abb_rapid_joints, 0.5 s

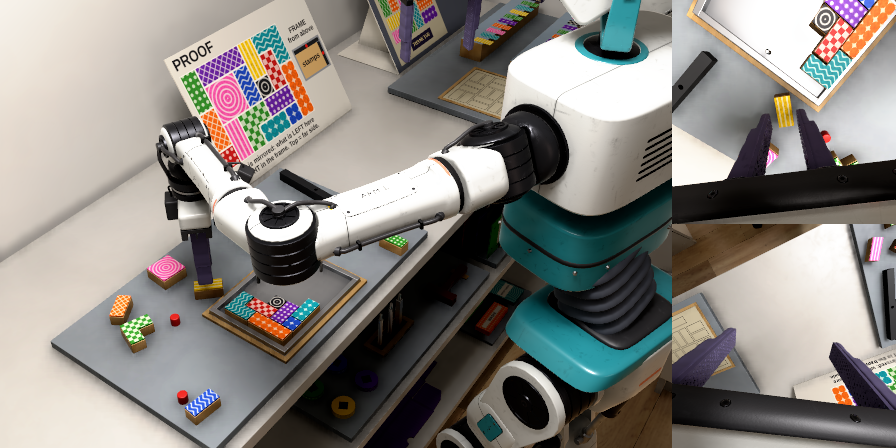R joints 104 20 -84 80 101 -103 76, 498 -82 263, 1 1 -100, 26 97 1, 128. L joints 64 81 -67 91 86 -87 71, 411 517 77, 0 0 -100, -88 48 0, 34. Torso joints 371. Base. Camera -518 945 992, 61 -47 -63, -61 -79 0
T_ROB_R: MoveAbsJ [103.9,20.3,-83.5,79.8,100.6,-102.6,76.5], vmax, fine, tool0;
T_ROB_R: g_MoveTo 128.0;
T_ROB_L: MoveAbsJ [63.8,81.3,-67.1,91.0,86.3,-87.0,70.7], vmax, fine, tool0;
T_ROB_L: g_MoveTo 34.4;
Set_torso [370.9];
Set_base [0.0,0.0,0.0];

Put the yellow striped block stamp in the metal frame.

T_ROB_L: MoveAbsJ [61.0,81.1,-68.3,91.1,85.5,-83.0,71.5], vmax, fine, tool0;
